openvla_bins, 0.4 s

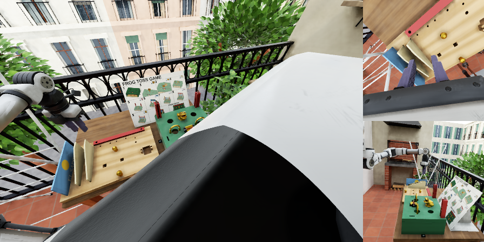R -454 34 539, 0 68 73, 100 2 -2, 34. Base. Camera 637, 0 -68 -73

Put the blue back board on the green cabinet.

69 160 110 127 91 89 78 128 128 128
